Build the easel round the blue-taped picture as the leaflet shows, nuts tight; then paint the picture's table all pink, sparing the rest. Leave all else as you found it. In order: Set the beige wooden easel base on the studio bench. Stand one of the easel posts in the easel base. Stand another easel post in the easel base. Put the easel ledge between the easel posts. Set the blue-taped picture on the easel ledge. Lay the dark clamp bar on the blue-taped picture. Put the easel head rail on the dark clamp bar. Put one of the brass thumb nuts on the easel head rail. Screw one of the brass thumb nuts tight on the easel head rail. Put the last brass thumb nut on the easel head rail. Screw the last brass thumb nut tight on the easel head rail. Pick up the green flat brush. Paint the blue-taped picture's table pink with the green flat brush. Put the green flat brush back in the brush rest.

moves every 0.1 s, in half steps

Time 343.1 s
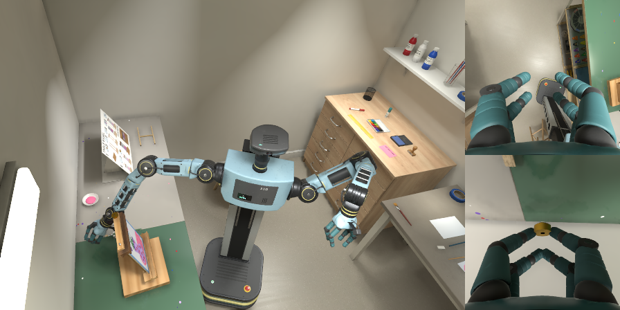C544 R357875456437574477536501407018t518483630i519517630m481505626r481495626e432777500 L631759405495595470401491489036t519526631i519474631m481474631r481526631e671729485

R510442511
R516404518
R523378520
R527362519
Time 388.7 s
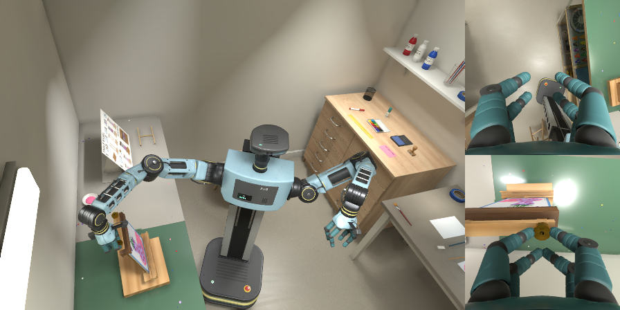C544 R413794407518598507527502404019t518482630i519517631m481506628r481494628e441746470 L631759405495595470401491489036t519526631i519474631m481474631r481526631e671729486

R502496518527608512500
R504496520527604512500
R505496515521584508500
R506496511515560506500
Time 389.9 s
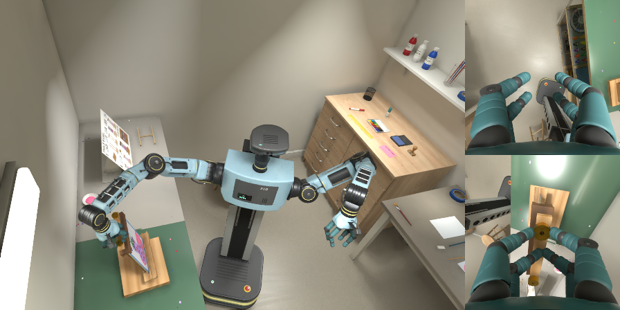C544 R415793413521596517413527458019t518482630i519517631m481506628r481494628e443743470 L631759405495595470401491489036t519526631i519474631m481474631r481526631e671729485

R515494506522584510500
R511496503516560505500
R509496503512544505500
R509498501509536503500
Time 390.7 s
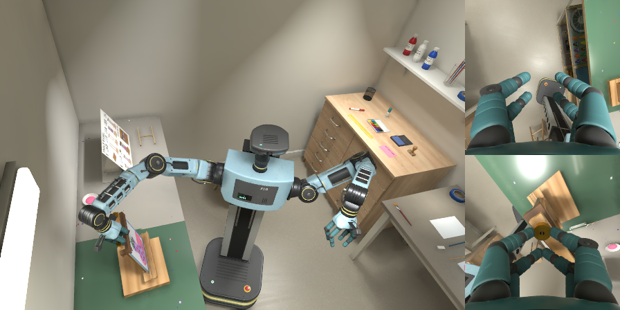C544 R418793413527595517407521529019t518482630i519517631m481506628r481494628e444741469 L631759405495595470401491489036t519526631i519474631m481474631r481526631e671729485

R515496495522588510500i499482493
R513496494520576508500i499482493
R510498497512548505500i499482493
Ri498482493
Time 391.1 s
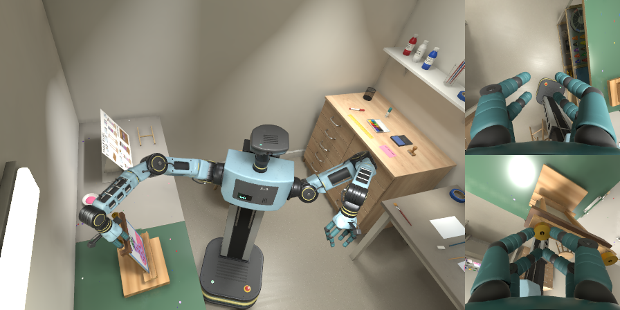C544 R420792412530594516430511570019t518482630i519517631m481506628r481494628e445739468 L631759405495595470401491489036t519526631i519474631m481474631r481526631e671729485

Ri498482493
R503498501500502500500i498482493
Ri498482493
R503498503500500500500i498482493
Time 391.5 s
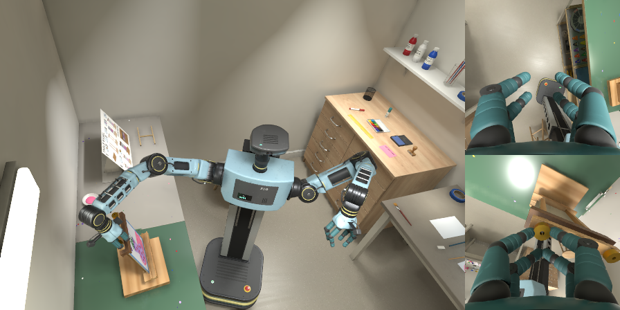C544 R420792412530594515432510573019t518482630i519517631m481506628r481494628e445739468 L631759405495595470401491489036t519526631i519474631m481474631r481526631e671729486

Rt501508497i499486495m500495497r500505497
Rt500503499i500495498m500498499r500502499
Rt500499500i500501500m500501500r500499500
Rt500497500i500503500m500503500r500497500
Rt500495500i500505500m500505500r500495500
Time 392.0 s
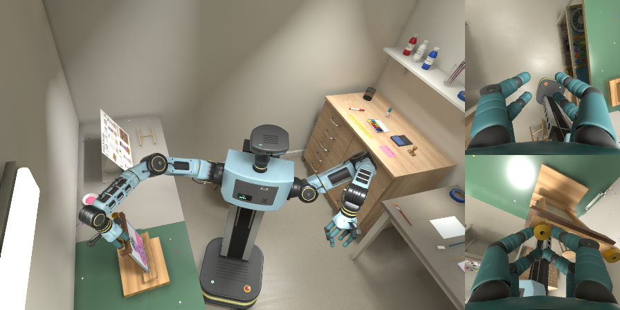C544 R420792412530594515432510572023t518480630i519520631m481507628r481492628e445739468 L631759405495595470401491489036t519526631i519474631m481474631r481526631e671729486

Rt500492500i500507500m500514502r500486502
Rt500496501m500515503r500486503
Ri500503500m500513503r500488503
R499500503497492499500r500492502
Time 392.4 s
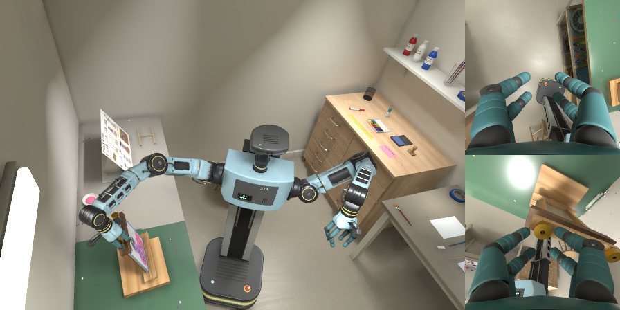C544 R420792412530594515432510572035t518474631i519526631m481521630r481479630e445739468 L632759405495595470401491489036t519526631i519474631m481474631r481526631e671729486

R494500506488454495500m500504501
R489500510476410491500
R486500509469380489500m500502500
R484502507467368488500
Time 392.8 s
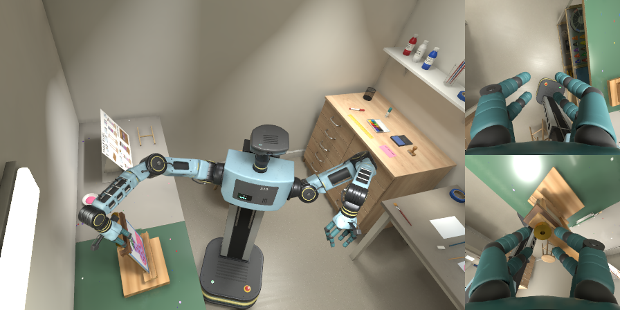C544 R418792413527595517408520534035t518475631i519526631m481525631r481475631e444741469 L631759405495595470401491489036t519526631i519474631m481474631r481526631e671729486

R482504504467366488500
R481504500466366486500
R484504495466366486500
R486504490464366486500
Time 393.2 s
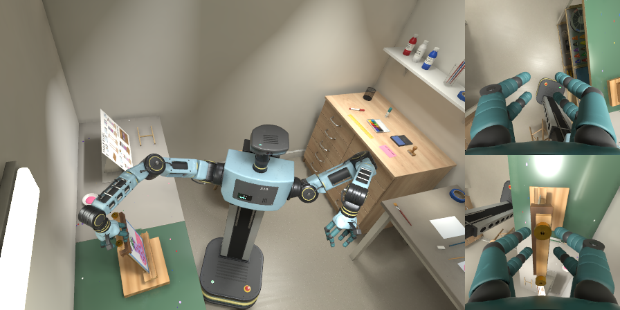C544 R415793413521596517417527452035t518475631i519526631m481526631r481475631e443743469 L631759405495595470401491489036t519526631i519474631m481474631r481526631e671729486

R489504487464366486500
R493502485464366486500
R497502484467366488500
R501502483467366488500
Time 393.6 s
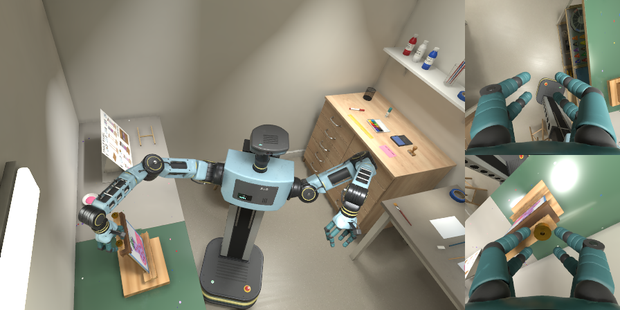C544 R413794410517598511483514402035t518475631i519526631m481526631r481475631e441745470 L631759405495595470401491489036t519526631i519474631m481474631r481526631e671729486

R505500482465366488500
R507498483464366486500
R512498486464366486500
R515496489466366486500
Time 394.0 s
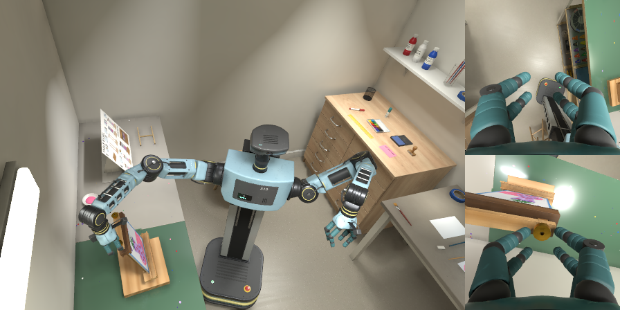C544 R414794406519598504562492422035t518475631i519526631m481526631r481475631e440747471 L631759405495595470401491489036t519526631i519474631m481474631r481526631e671729486

R518496490465366488500
R519496494467374488500
R514496498477412493500
R509496501488456495500
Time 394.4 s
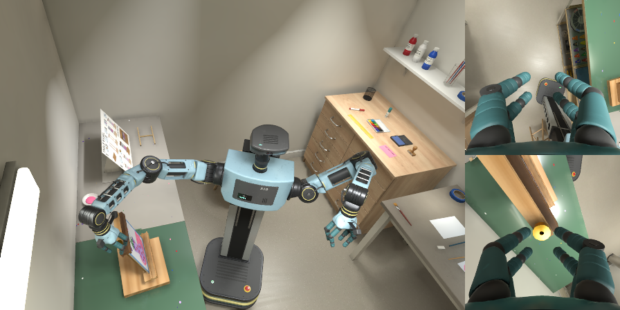C544 R417794404524597501596476488035t518475631i519526631m481526631r481475631e439749471 L631759405495595470401491489036t519526631i519474631m481474631r481526631e671729486

hold
hold
hold
R501498502t500507500i500494500m500494500r500506500
Rt500502500i500498500m500498500r500502500
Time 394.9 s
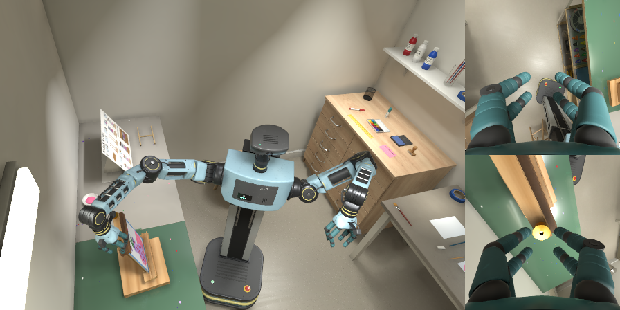C544 R417794404525597501597475494033t518476631i519525631m481525631r481476631e439749471 L631759405495595470401491489036t519526631i519474631m481474631r481526631e671729486

Rt500506498i500492498m500492498r500509498
R501498504t500506500i500495500m500495500r500505500
Rt500505500
R501498504501502502500t500498501i500497501m500497501r500503501
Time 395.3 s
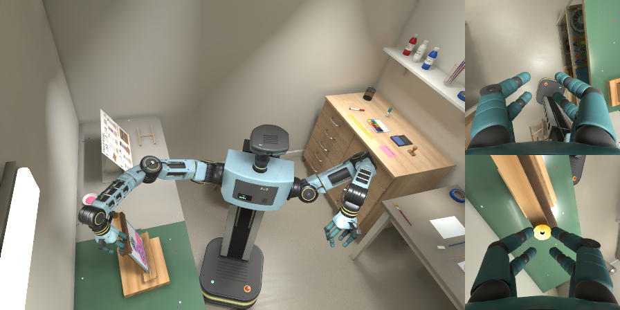C544 R417794404525597501597475493022t518481631i519520631m481519631r481482631e439749471 L631759405495595470401491489036t519526631i519474631m481474631r481526631e671729486

R499498503505518503500i500502500m500496500r500503500
R497500503510540505500t500505499i500496499m500497499r500503499
R493500504517568507500t500511497i500490496m500491497r500509496
R490502508522590510500t500515495i500483494m500486494r500515494
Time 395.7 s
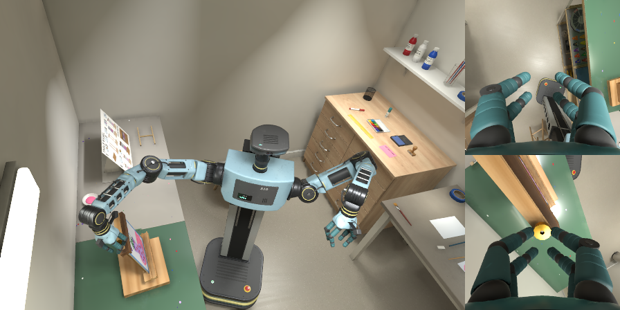C544 R416794404522597502594479472021t518482631i519519631m481514630r481486630e440749471 L631759405495595470401491489036t519526631i519474631m481474631r481526631e671729486

R489502510526602510500i500482493m500486494r500514494
R490500514526608510500t500513495i500481493r500510496
R492500515526608510500
R495498516526606510500
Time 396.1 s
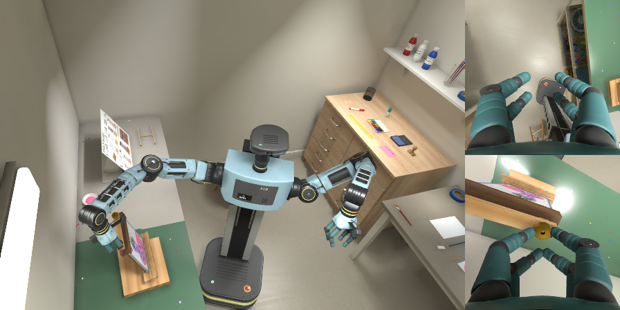C544 R413794406518598505558493418020t518483631i519519631m481507627r481495627e440747471 L631759405495595470401491489036t519526631i519474631m481474631r481526631e671729486

R497498516524596509500e508486493
R499498515521584508500
R500496513520574508500
R502496512519570506500
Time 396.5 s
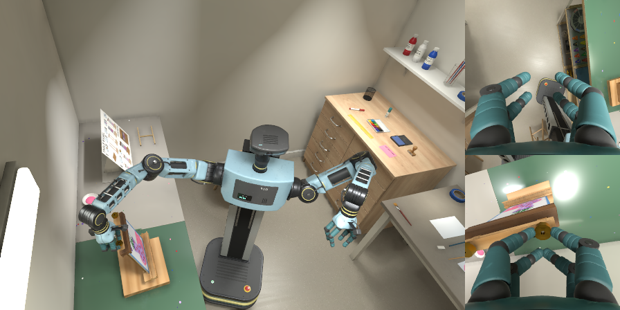C544 R413794409517598509506508401020t518483631i519519631m481507627r481495627e441745470 L631759405495595470401491489036t519526631i519474631m481474631r481526631e671729485

R504496511517570507500
R504496513517570507500
R506496513517570507500
R506496513519570506500
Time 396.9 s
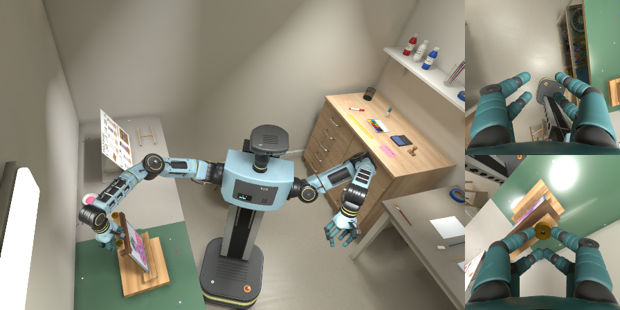C544 R413794411517598513464518409020t518483631i519519631m481507627r481495627e442744470 L631759405495595470401491489036t519526631i519474631m481474631r481526631e671729485

R508496510519570506500
R508496510519570506500
R509496510517570507500
R511494509517570507500
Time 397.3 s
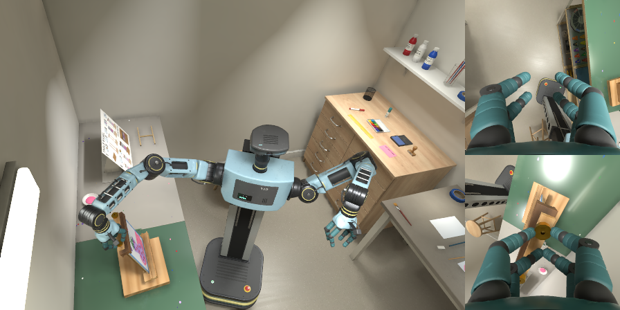C544 R414794412519597516428525435020t518483631i519519631m481507627r481495627e442743470 L631759405495595470401491489036t519526631i519474631m481474631r481526631e671729485

R511494509517570507500
R511494507519570506500
R513494506519570506500
R512496505517570507500
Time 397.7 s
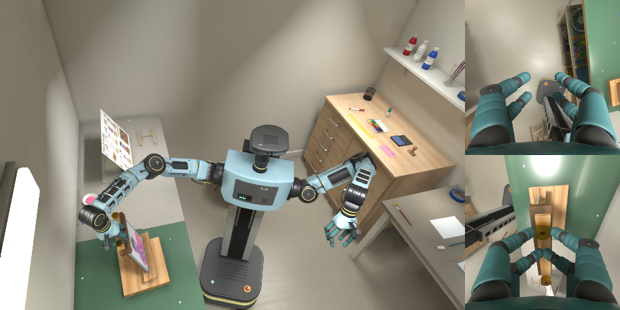C544 R416793413523596518407527475020t518483631i519519631m481507627r481495627e443743469 L631759405495595470401491489036t519526631i519474631m481474631r481526631e671729485

R514494504517570507500
R511496503517570507500
R513494500519570506500
R513496500519570506500e510488492
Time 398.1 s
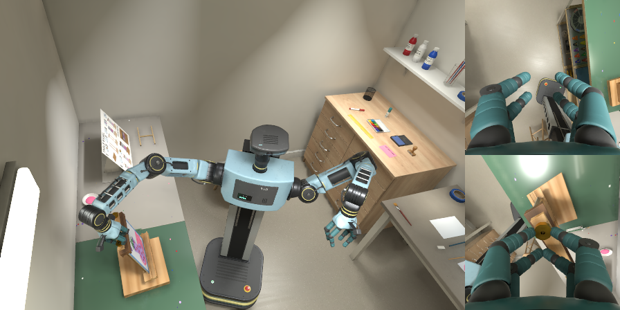C544 R418793413526595518405523520020t518483631i519519631m481507627r481495627e444742469 L631759405495595470401491489036t519526631i519474631m481474631r481526631e671729486

R512496498517570507500e509488495
R512496498517570507500
R510496497515564508500
R510496497515556506500
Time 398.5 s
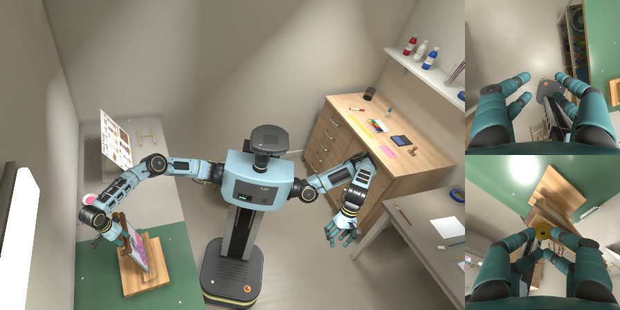C544 R420792412529594516421514560020t518483631i519519631m481507627r481495627e445740468 L631759405495595470401491489036t519526631i519474631m481474631r481526631e671729486

R506496498509536503500
hold
hold
R503498503
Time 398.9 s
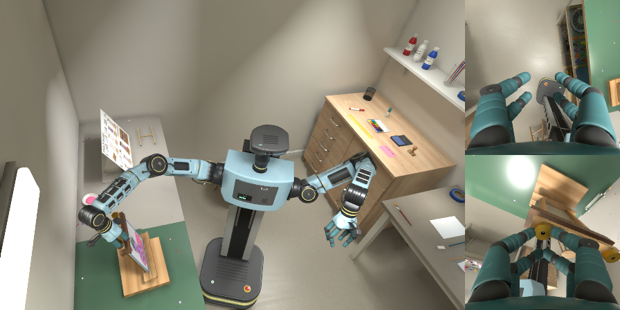C544 R420792412531594516431510572020t518483631i519519631m481507627r481495627e445740468 L631759405495595470401491489036t519526631i519474631m481474631r481526631e671729486

hold
hold
Rt501515494i499476489m500490495r500510495
Rt501524489i499464480m500479487r500521486
Rt501528485i499459473m500473481r500527480
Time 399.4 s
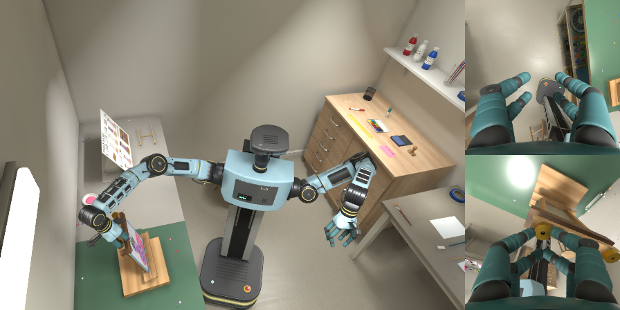C544 R420792412531594516431511571019t518483631i519519631m481506627r481495627e445740468 L631759405495595470401491489036t519526631i519474631m481474631r481526631e671729486

Rt501529485i499458472m500473480r500527480
Ri499458472
Rt501528485i499458472
hold
hold
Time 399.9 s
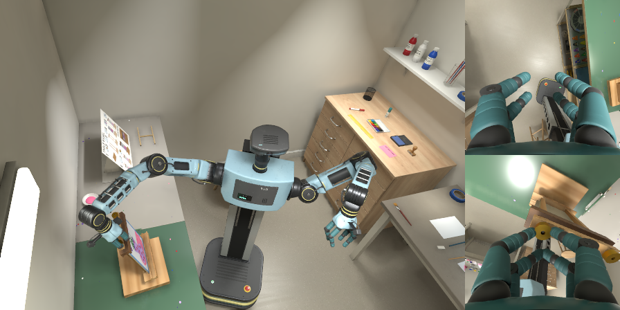C544 R420792412531594516431511571018t518484631i519518631m481506627r481496626e445740468 L631759405495595470401491489036t519526631i519474631m481474631r481526631e671729486

R503498501503512501500
R504498501505522503500
R504498501505522503500
hold
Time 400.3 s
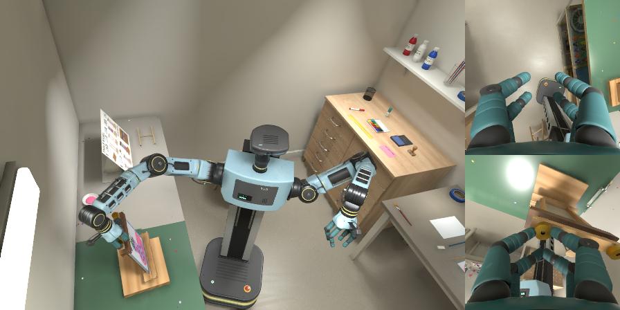C544 R421792412531594515437508577019t518484631i519518631m481506627r481496626e445739468 L631759405495595470401491489036t519526631i519474631m481474631r481526631e671729486

hold
hold
R503498501503508501500
R503498501503514501500
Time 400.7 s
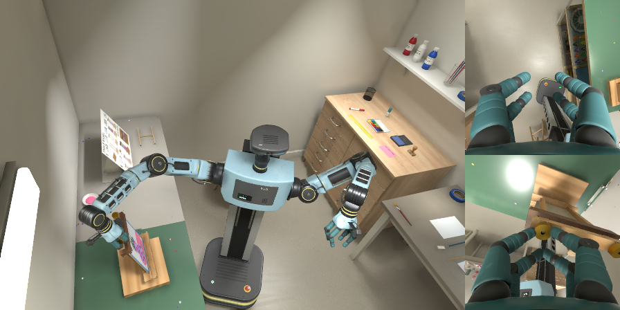C544 R421792412531594515439508579018t518484631i519518631m481506627r481496626e445739468 L631759405495595470401491489036t519526631i519474631m481474631r481526631e671729486

R503498501503514501500
R503498501
hold
hold
